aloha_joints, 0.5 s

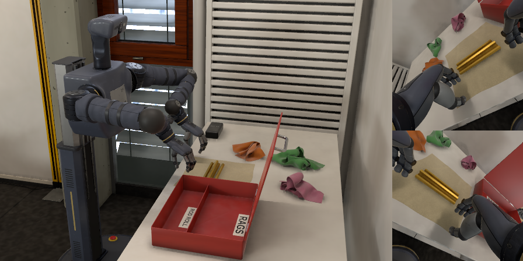R joints 92 12 -116 124 -138 84 -62, 400 15 867, 0 0 -100, 100 9 0, 40, tips 15 19 124, 21 74 125, 4 74 125, -13 75 122, -27 77 109. L joints 70 60 -101 143 24 -85 96, 386 193 867, 1 0 -100, -100 -10 -1, 40, tips 15 -19 125, 21 -74 126, 4 -74 125, -13 -75 122, -28 -77 109. Torso joints 680. Base. Camera 1031 -1624 1747, -31 87 -38, 94 33 0
[1.226, 1.046, -1.755, 2.495, 0.420, -1.475, 1.679, 0.41, 0.015, -0.019, 0.125, 0.021, -0.074, 0.126, 0.004, -0.074, 0.125, -0.013, -0.075, 0.122, -0.028, -0.077, 0.109, 1.601, 0.217, -2.022, 2.171, -2.417, 1.459, -1.081, 0.42, 0.015, 0.019, 0.124, 0.021, 0.074, 0.125, 0.004, 0.074, 0.125, -0.013, 0.075, 0.122, -0.027, 0.077, 0.109, 0.680, 0.000, 0.000, 0.000]

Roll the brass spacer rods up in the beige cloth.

[1.208, 1.053, -1.768, 2.494, 0.390, -1.459, 1.674, 0.40, 0.015, -0.023, 0.125, 0.021, -0.071, 0.126, 0.004, -0.072, 0.125, -0.013, -0.072, 0.122, -0.028, -0.075, 0.109, 1.589, 0.208, -2.034, 2.165, -2.437, 1.455, -1.076, 0.40, 0.015, 0.022, 0.124, 0.021, 0.072, 0.125, 0.004, 0.072, 0.125, -0.013, 0.072, 0.122, -0.027, 0.074, 0.109, 0.680, 0.000, 0.000, 0.000]
